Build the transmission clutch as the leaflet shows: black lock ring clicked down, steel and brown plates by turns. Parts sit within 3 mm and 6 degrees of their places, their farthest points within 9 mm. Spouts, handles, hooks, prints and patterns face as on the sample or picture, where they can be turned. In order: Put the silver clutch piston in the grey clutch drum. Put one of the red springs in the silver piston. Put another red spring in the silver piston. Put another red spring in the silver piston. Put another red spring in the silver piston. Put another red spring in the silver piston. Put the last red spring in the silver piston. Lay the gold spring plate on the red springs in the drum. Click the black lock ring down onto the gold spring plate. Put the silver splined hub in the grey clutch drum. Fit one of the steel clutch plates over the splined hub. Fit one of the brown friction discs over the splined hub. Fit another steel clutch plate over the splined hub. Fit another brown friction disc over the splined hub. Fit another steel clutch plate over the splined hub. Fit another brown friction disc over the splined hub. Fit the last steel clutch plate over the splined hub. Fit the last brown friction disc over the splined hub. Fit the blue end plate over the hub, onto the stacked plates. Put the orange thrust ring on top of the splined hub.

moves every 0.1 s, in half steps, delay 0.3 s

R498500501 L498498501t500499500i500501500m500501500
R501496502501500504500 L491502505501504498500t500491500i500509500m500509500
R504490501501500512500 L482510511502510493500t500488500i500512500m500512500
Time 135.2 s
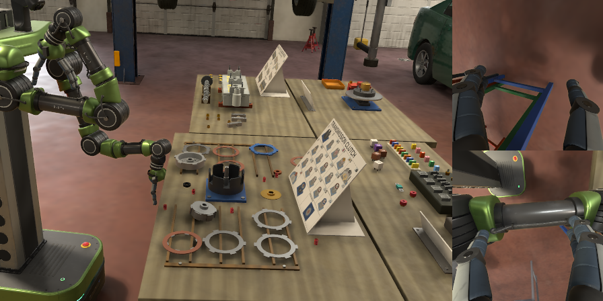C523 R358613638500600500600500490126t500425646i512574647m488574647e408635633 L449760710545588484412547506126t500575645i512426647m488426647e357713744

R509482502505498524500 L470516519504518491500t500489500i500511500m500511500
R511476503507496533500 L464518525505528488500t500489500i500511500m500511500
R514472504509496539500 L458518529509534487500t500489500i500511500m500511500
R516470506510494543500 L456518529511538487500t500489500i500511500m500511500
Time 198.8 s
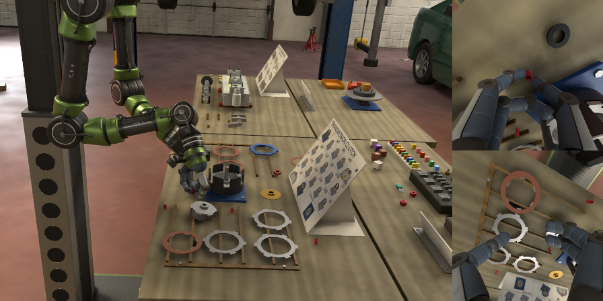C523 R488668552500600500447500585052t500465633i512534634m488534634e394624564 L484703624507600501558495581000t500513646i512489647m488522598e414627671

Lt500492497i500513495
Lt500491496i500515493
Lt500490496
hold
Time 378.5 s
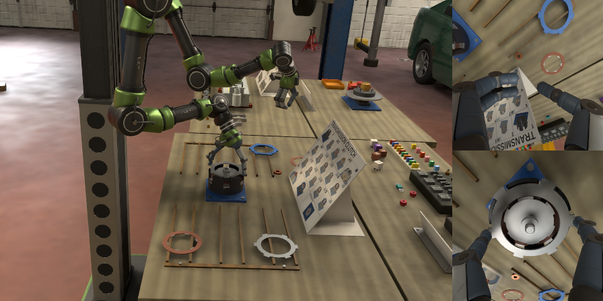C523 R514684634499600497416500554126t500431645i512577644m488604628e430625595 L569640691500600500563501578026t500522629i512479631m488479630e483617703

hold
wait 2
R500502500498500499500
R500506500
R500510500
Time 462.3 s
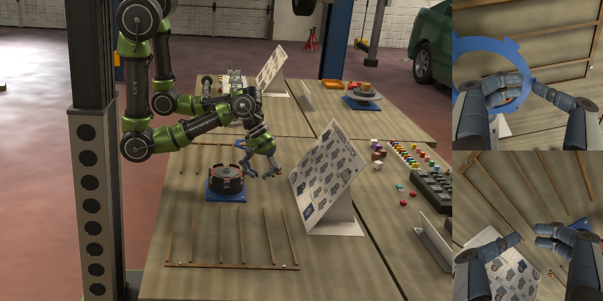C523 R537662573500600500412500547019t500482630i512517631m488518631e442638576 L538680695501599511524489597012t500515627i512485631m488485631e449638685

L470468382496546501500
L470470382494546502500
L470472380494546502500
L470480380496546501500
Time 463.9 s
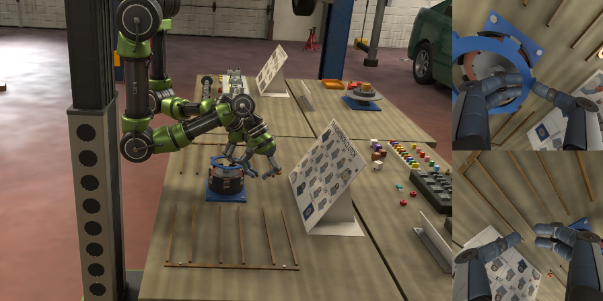C523 R537662572500600500412500547019t500482630i512517631m488518631e442638576 L524680640506600503585493552012t500515628i512485631m488485631e442638686

L499508502
L499518502
L499524502
L500524500
L500522500t500485489
L498520501
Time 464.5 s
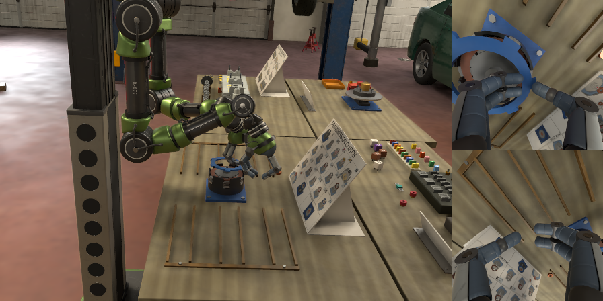C523 R537662572500600500412500547019t500482630i512517631m488518631e442638576 L524682641506600503585493552012t500515628i512485631m488485631e442638687

L498514501
hold
hold
hold
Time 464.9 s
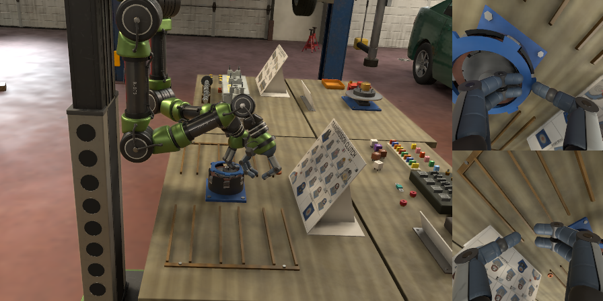C523 R537662572500600500412500547019t500482630i512517631m488518631e442638576 L525686641506600503585493552012t500515627i512485631m488485631e442638687

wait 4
L496498499501498502500
hold
hold
hold
Lt500488492i500510495m500509495
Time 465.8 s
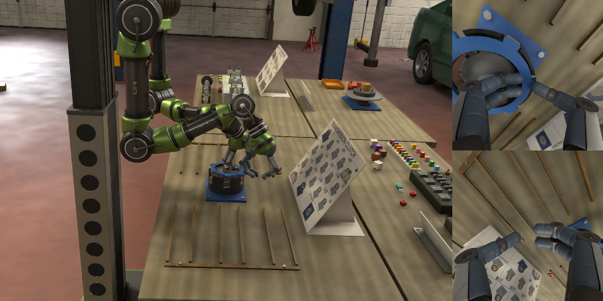C523 R537662572500600500412500547019t500482630i512517631m488518631e442638576 L525687641505600504585493552012t500515627i512485631m488485631e442638687

Lt500496498i500504499m500503499
Lt500501500i500499500m500499500
Lt500502500i500498500m500498500
Lt500503500i500498499m500498499
L496498501499500498500t500501500
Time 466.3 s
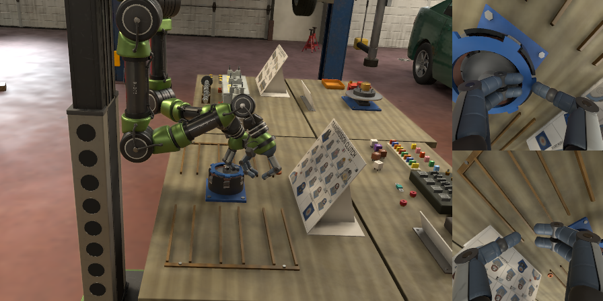C523 R537662573500600500412500547019t500482630i512517631m488518631e442638576 L525687640505600504585494552013t500515628i512485631m488485631e442638686

Lm500498500
L498500501
Li500498500
Lm500498500
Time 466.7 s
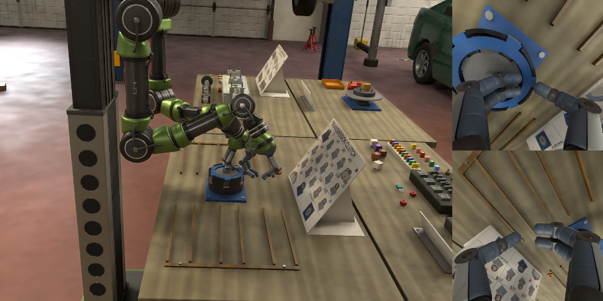C523 R537662572500600500412500547019t500482630i512517631m488518631e442638576 L524686640506600503585493552016t500517627i512483631m488484630e442638687

hold
Lm500498501
Lm500498501
L498500501496500507500
L502500501489500520500m500498501
L505500503482500530500m500498501
L506502505477500536500t500501500
L504504505480500533500t500502501
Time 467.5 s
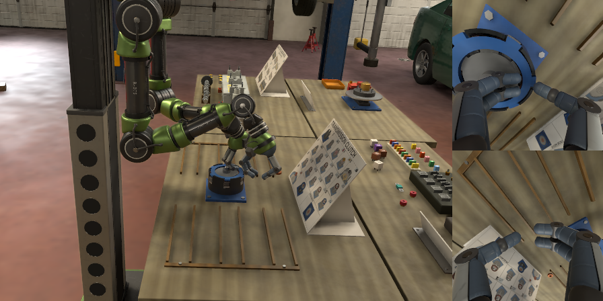C523 R537662573500600500412500547019t500482630i512517631m488518631e442638576 L524686640504600503585495552017t500517627i512482630m488483630e442638686

L501504502487500520500
L498504501t500502501m500500499
L496502499t500501501
L493500498t500501501
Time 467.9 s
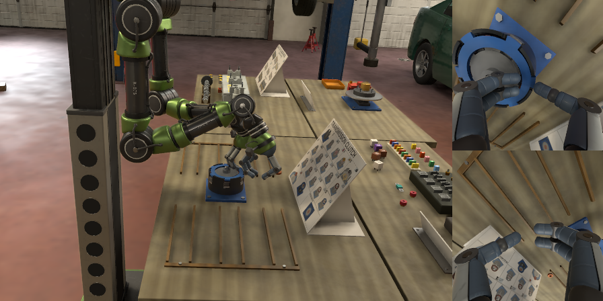C523 R537662572500600500412500547019t500482630i512517631m488518631e442638576 L525687641486599491584517552019t500518628i512482630m488481631e446638684

hold
L495498497
L495498497
hold
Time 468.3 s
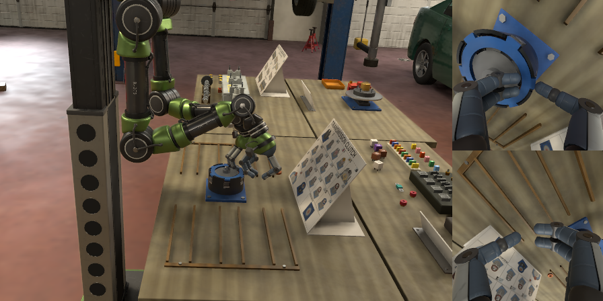C523 R537662572500600500412500547019t500482630i512517631m488518631e442638576 L525688640482598489583521551021t500519629i512482630m488481630e447638683

L496500499
hold
hold
hold
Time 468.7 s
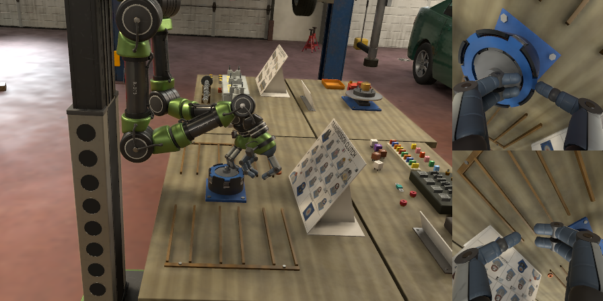C523 R537662573500600500412500547019t500482630i512517631m488518631e442638576 L524687640482598489583521551021t500520629i512482630m488481630e447638683

L499472502500496500500t500504500i500495500m500496500
L504450507502492499500t500512500i500490500m500490500
L523450521505480496500
L540472536509468495500t500507500
L551496548511458495500i500497500
L555512553511456495500t500499500
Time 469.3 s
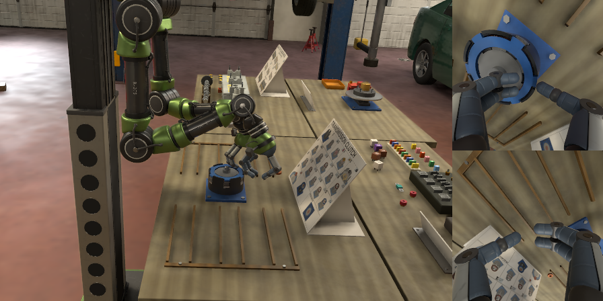C523 R537662572500600500412500547019t500482630i512517631m488518631e442638576 L524684640482598489582521553028t500524629i512478631m488478630e448638683

L555520553511456495500
L555522553511456495500
L555524553513456494500
L557524552513454494500
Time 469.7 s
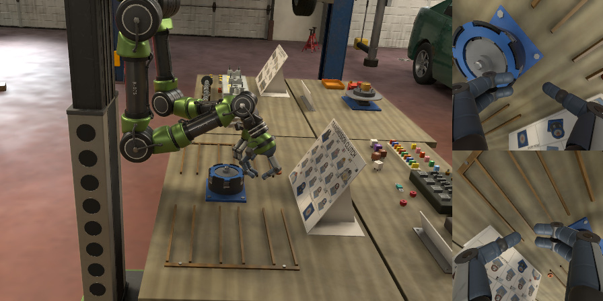C523 R537662572500600500412500547019t500482630i512517631m488518631e442638576 L532682647487599491569516570042t500531629i512472631m488472630e452637681

L554526551513454494500
L557526552512456492500
L556526550512456492500
L554526551511456495500
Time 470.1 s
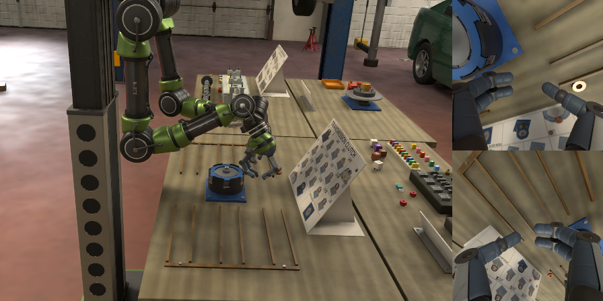C523 R537662572500600500412500547019t500482630i512517631m488518631e442638576 L544686658492600495545508589041t500530629i512472631m488471630e462636678

L554526551511456495500
L554526551511456495500
L555524553513456494500
L554524549513458494500
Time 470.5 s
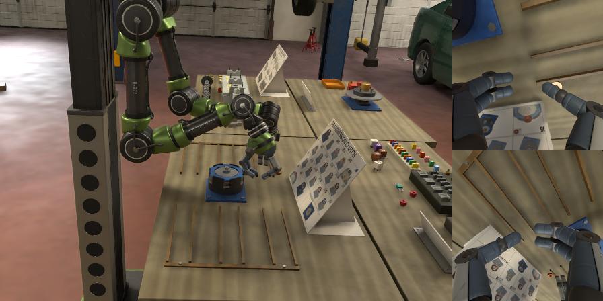C523 R537662572500600500412500547019t500482630i512517631m488518631e442638576 L553691666496600500520501598041t500530629i512472631m488471630e472633677

L545520541509464495500
L532514532507472496500
L518508520
L507504510503492497500
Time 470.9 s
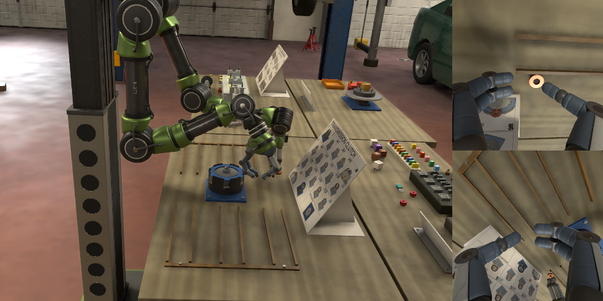C523 R537662572500600500412500547019t500482630i512517631m488518631e442638576 L563696675498600506495494600041t500530629i512472631m488471630e484628676

L501500504
hold
L498498501500500500500
hold
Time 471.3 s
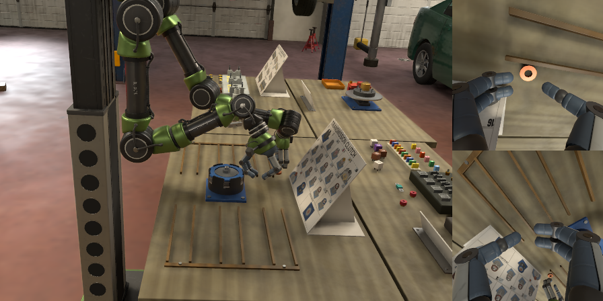C523 R537662573500600500412500547019t500482630i512517631m488518631e442638576 L567698678499600509485491598041t500530629i512472631m488471630e488626676

hold
L497516503
L497532505
L497542505
L497540503
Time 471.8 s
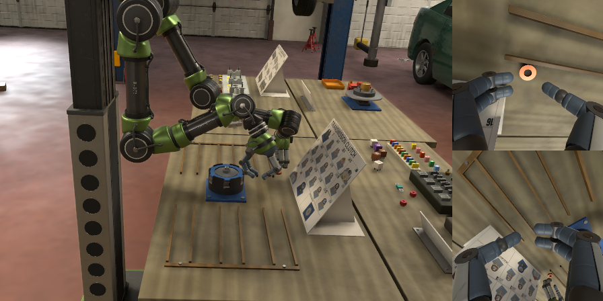C523 R537662572500600500412500547019t500482630i512517631m488518631e442638576 L567698679499600509484491598041t500530629i512472631m488471630e488626676

L499532502
L498524501
L498514501
hold
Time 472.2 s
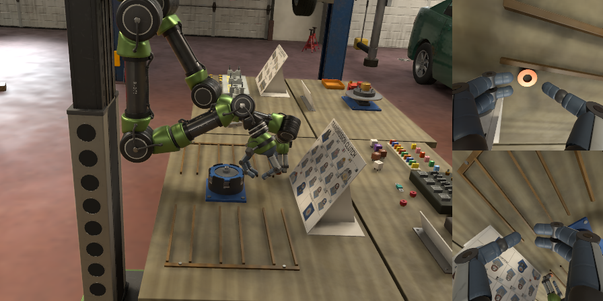C523 R537662573500600500412500547019t500482630i512517631m488518631e442638576 L567705679499600509485491598041t500530629i512472631m488471630e490625675

hold
hold
L496500501t500496500i500504500m500504500
L494500500t500488500i500512500m500512500
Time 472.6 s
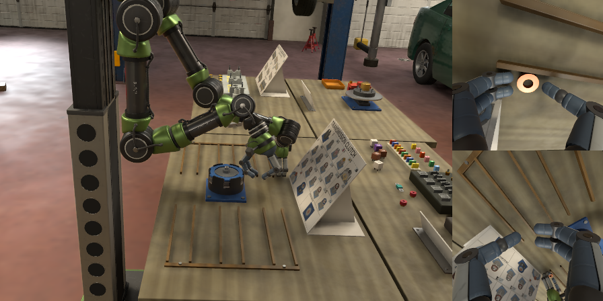C523 R537662572500600500412500547019t500482630i512517631m488518631e442638576 L567707679499600509485491598041t500530629i512472631m488471630e491624675

Lt500488500i500512500
Lt500497500i500502500m500502500
Lt500497498i500502499m500502499
Lt500497498
Li500504499m500504499
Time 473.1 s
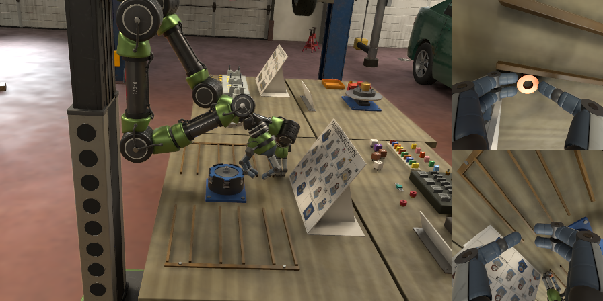C523 R537662572500600500412500547019t500482630i512517631m488518631e442638576 L566707679499600509485491598024t500521630i512480631m488480631e490625675

Lt500497499
L498490501t500497499
L499474502t500496499i500504499m500504499
L498454501500502500500t500495498i500504498
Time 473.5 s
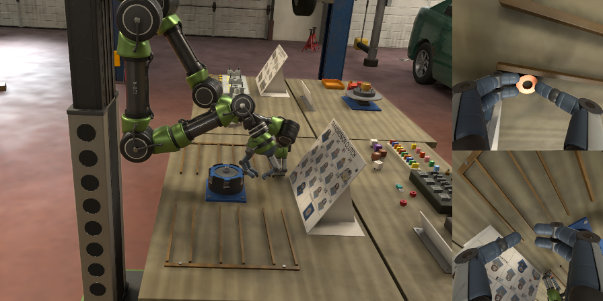C523 R537662572500600500412500547019t500482630i512517631m488518631e442638576 L566707679499600509485491598021t500519628i512481630m488480630e490625675

L496436499500506500500i500505498m500504498
L484426488500516500500t500494497m500505498
L463424471500528500500t500493497i500506498
L441430453500538500500m500506498
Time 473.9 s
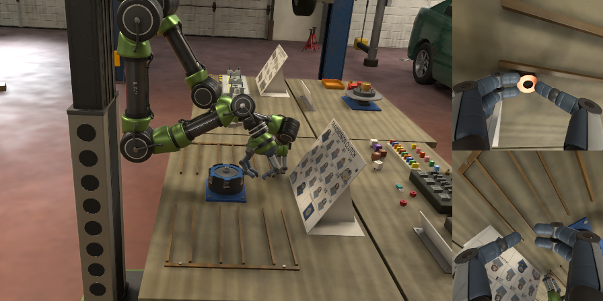C523 R537662573500600500412500547019t500482630i512517631m488518631e442638576 L566704679499600509485491598020t500519629i512481631m488481630e488626676

L424442439500544500500t500492496
L414454431500546500500t500491495i500507497m500507497
L408464427500546500500
L408468425500548500500
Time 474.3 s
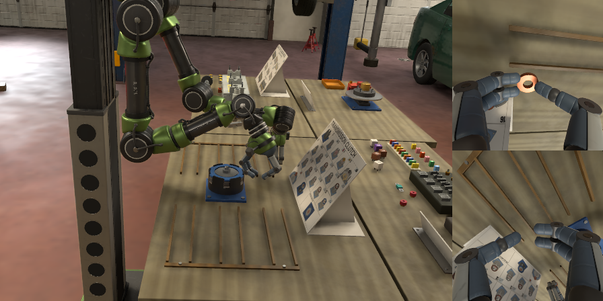C523 R537662573500600500412500547019t500482630i512517631m488518631e442638576 L562692675500600509498491600020t500519629i512481631m488481630e478630676

L407472423501548502500t500489494i500508496m500508496
L407474423501548502500i500509496
L407474423499546502500m500509496
L408474425498546501500t500488493
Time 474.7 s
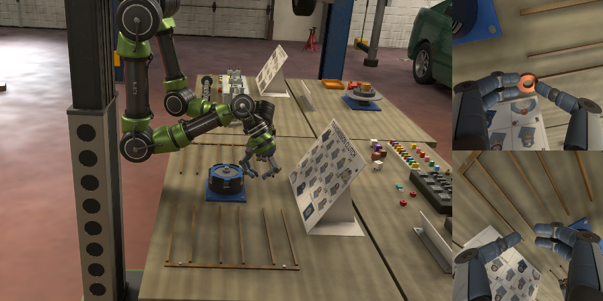C523 R537662572500600500412500547019t500482630i512517631m488518631e442638576 L547685663503600509526491596020t500519629i512481631m488481631e462636677

L408474425498546501500i500510495
L408478427498546501500t500487492m500510495
L414484431500544500500
L427494442501538502500t500486492i500511495m500511495
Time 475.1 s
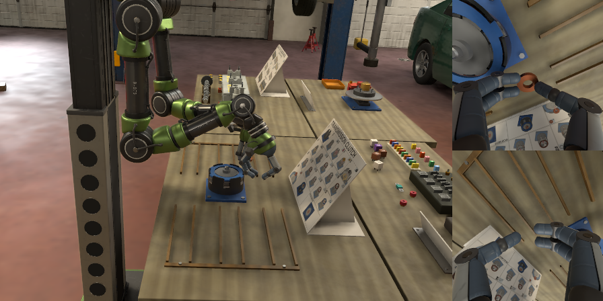C523 R537662572500600500412500547019t500482630i512517631m488518631e442638576 L531680649505600508552491585020t500519629i512481631m488481631e450638681

L449504459501528502500
L470508475499518502500
L484508488
hold
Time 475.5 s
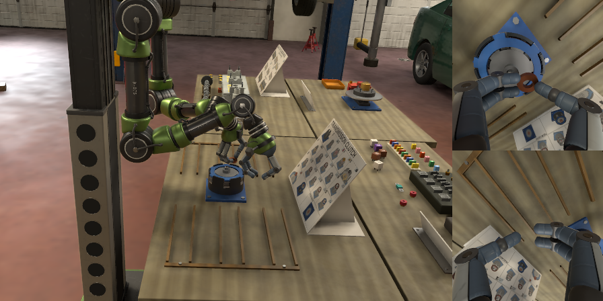C523 R537662572500600500412500547019t500482630i512517631m488518631e442638576 L516677637507600507572490569020t500519629i512481631m488481631e444638685

hold
hold
hold
hold
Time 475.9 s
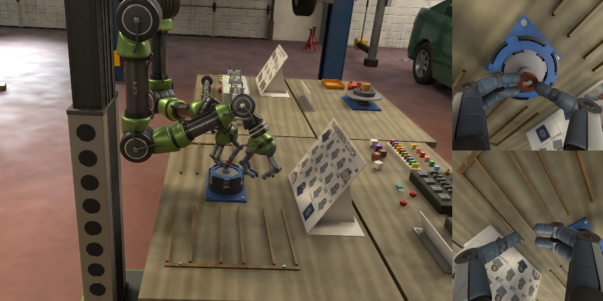C523 R537662572500600500412500547019t500482630i512517631m488518631e442638576 L513678634507600506577491563020t500519629i512481631m488481631e443638686

hold
hold
hold
L498500501
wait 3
L498506501493500496500
L498512501486500494500
L497518503488500493500
L497520503493500496500
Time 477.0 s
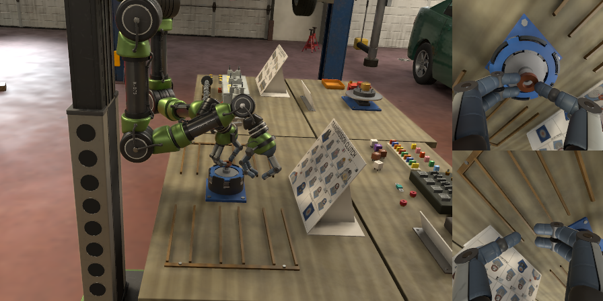C523 R537662572500600500412500547019t500482630i512517631m488518631e442638576 L513679633507600505577491563020t500519629i512481631m488481631e443638686

L498520501
L498520501
hold
L498506501
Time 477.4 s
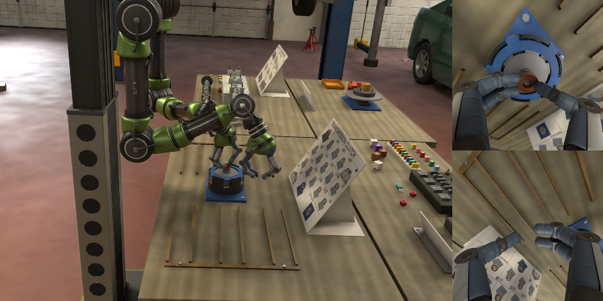C523 R537662573500600500412500547019t500482630i512517631m488518631e442638576 L513682633510600499577493563020t500519629i512481631m488481631e440638689

hold
hold
Lt500493496i500506497m500506497
Lt500500499i500501500m500501500
Lt500502500i500499500m500498500
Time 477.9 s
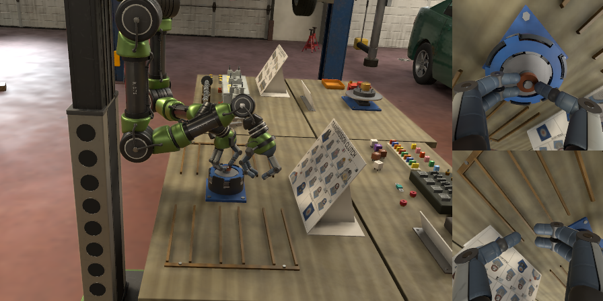C523 R537662573500600500412500547019t500482630i512517631m488518631e442638576 L513684633510600499577493563020t500519629i512481631m488481631e440638690

Lt500503500i500497500m500497500
Lt500504500i500495500m500495500
Lt500509501i500491500m500492500
Lt500511501i500492500m500492500
L498500501t500508501
Lt500503501
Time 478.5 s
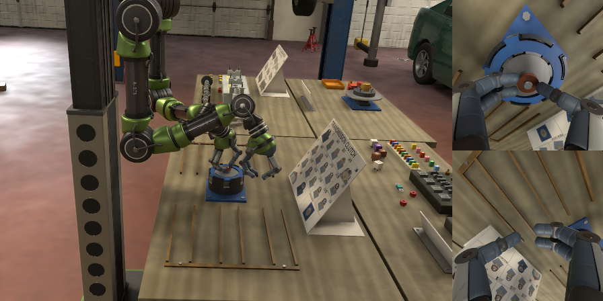C523 R537662572500600500412500547019t500482630i512517631m488518631e442638576 L513684633510600499577493563026t500522628i512478631m488478631e440638690

hold
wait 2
L493474506t500508507i500492507m500492507
L487448514t500514515i500484515m500484515
L475424528t500514514
